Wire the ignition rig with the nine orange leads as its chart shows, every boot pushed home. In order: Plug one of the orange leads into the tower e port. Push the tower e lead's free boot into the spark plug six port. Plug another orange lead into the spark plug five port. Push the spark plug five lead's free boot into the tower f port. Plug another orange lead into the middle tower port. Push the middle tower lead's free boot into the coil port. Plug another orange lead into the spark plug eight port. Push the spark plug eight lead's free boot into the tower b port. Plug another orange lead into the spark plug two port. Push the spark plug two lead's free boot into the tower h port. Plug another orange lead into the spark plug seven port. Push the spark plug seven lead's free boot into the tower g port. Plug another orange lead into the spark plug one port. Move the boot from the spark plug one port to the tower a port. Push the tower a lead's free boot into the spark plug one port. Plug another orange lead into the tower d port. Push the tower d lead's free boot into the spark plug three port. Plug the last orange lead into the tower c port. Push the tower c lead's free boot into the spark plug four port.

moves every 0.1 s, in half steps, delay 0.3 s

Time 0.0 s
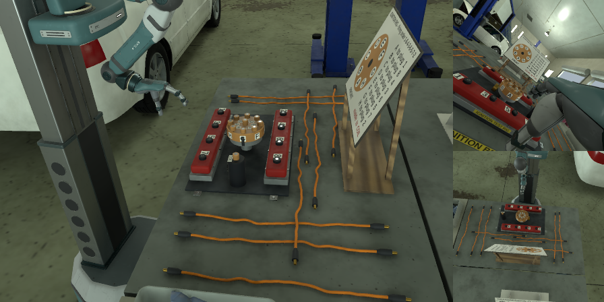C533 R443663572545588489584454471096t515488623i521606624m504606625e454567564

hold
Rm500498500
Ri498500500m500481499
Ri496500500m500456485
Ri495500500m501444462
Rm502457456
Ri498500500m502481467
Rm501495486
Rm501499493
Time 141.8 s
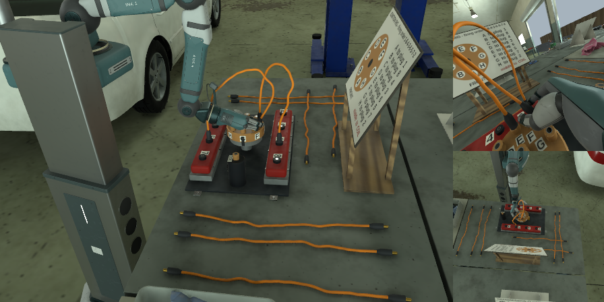C533 R516673552574547548555500416006t515534624i515566626m506544575e473564548

Rt500504500
hold
Rt500503500
Rt500504500
Rt500504498i500493498m500500499
Rt501514494i502483495m500500497
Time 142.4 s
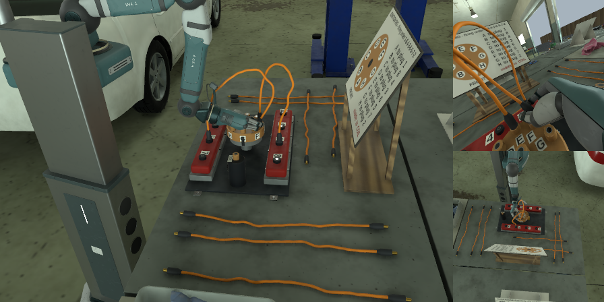C533 R516673552574547548555500416000t516540624i516566626m506544575e473564548

Rt502523489i504474490
Rt503524488i504475490m500500497
Rm500500497
Rm500500497
Rm500500497
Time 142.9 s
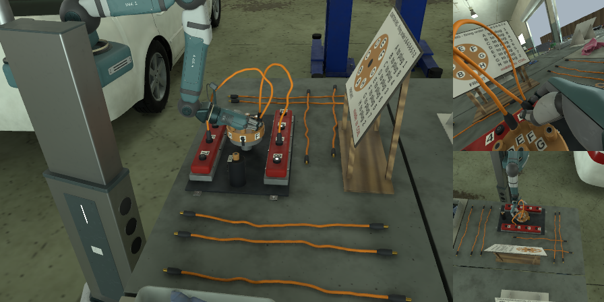C533 R516673552574547548555500416000t516543623i516561624m506544572e473564548

Rm500500497
hold
R500502500m500500497
hold
Rm500500497
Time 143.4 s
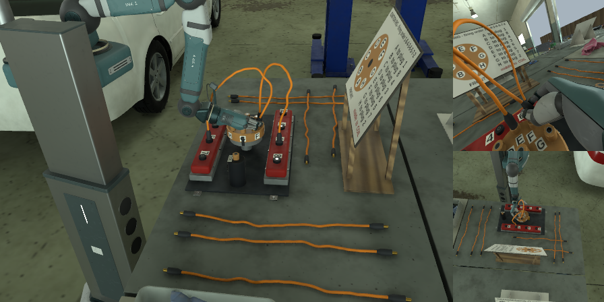C533 R516673552574547548555500416000t516545622i516561624m506544568e473564548

hold
hold
Rm500501498
hold
hold
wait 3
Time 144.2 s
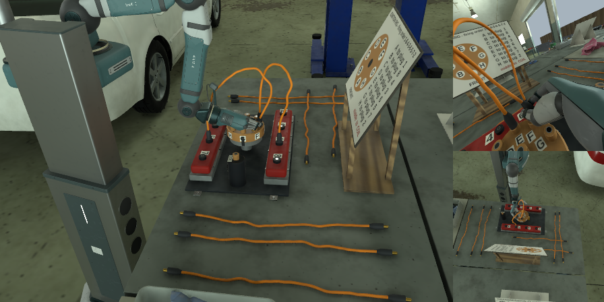C533 R516673552574547548555500416000t516545622i516561624m506545562e473564548

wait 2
R501500499t502511495i502488496
R501500496t500501500i500499500
R503500494t500498500i500502500
R503500494500502500500t500497500i500504500
Rt500484500i500510500m500500502
Rt500480501i500512501m500499506
R499498499499500504500t500484501
R496496496496498510500m500500506
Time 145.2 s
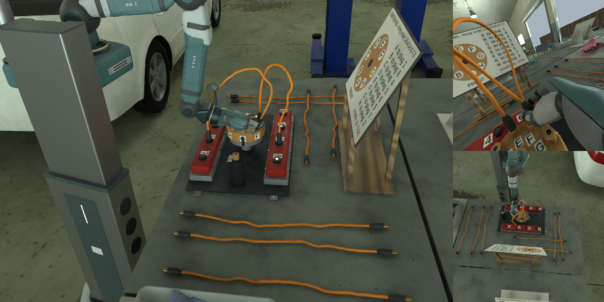C533 R517673551574547548554500416000t515541623i516565624m506545562e473564547

R494494495494498513500i499500500m500500506
R493494493494498513500i499496500m500500505
R494492495495498512500i500495500m500499504
R496492496494498513500i500496500m500500502
R497496497492496517500m500500501
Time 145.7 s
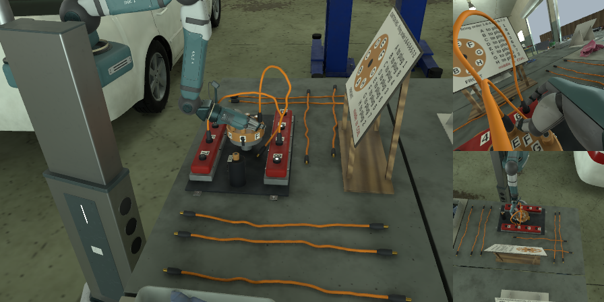C533 R516672550570554547555502416021t515523624i515574625m506544572e472559547

R500496500493494520500
R501496501491492522500
R504496501491492525500
R504498501491492525500
R503496500493490523500
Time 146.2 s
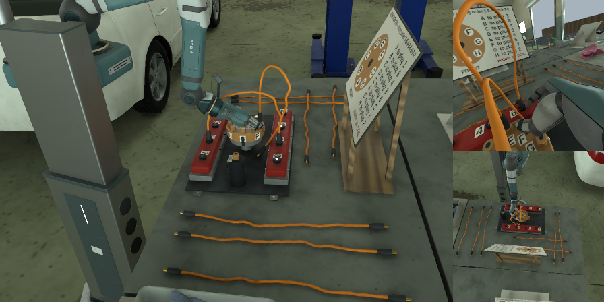C533 R515672549559567546558505419019t515523624i515571625m506544574e469550546

R503496500491490522500
R503496500493490523500
R504498501493490523500
R506498500494490522500
R503498500496494513500
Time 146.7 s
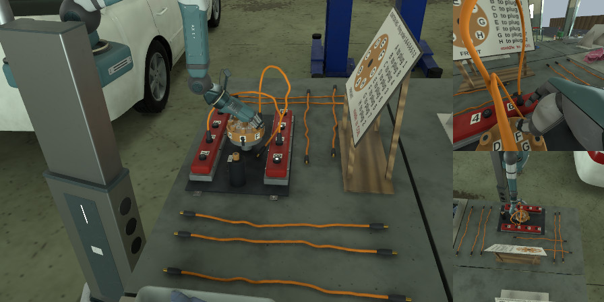C533 R515672549540580545563512423019t515523624i515571625m506544574e466540547

hold
hold
hold
hold
hold
hold
